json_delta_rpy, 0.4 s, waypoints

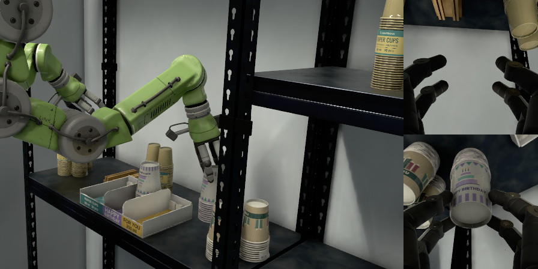R 544 -307 844, 24 -20 -95, 63 77 0, 41, tips 19 -28 147, 18 29 147, -18 27 146, -18 -27 147. L 559 202 905, 72 -1 -70, 2 100 0, 59, tips 18 38 147, 18 -37 147, -18 -38 147, -18 38 147. Base. Camera -327 -954 1215, 76 60 -25, 63 -77 5

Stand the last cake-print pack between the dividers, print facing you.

{"right": {"position": {"x": -64.4, "y": 132.8, "z": 34.0}, "rotation": {"roll": 0.6, "pitch": 0.7, "yaw": 14.7}, "grip": 0.21, "thumb": {"thumb_x": -0.1, "thumb_y": 4.8, "thumb_z": -1.0}, "index": {"index_x": 0.0, "index_y": -6.8, "index_z": -1.3}, "middle": {"middle_x": 0.0, "middle_y": -5.0, "middle_z": -1.0}, "ring": {"ring_x": 0.0, "ring_y": 5.4, "ring_z": -1.1}}, "left": {"position": {"x": 0.2, "y": 0.1, "z": -0.1}, "thumb": {"thumb_x": 0.0, "thumb_y": 0.2, "thumb_z": 0.0}, "index": {"index_x": 0.0, "index_y": -0.4, "index_z": 0.0}, "middle": {"middle_x": 0.0, "middle_y": -0.4, "middle_z": 0.0}, "ring": {"ring_x": 0.0, "ring_y": 0.3, "ring_z": 0.0}}, "base": {"forward": 0.1, "left": 0.0, "turn_left": 0.0}}
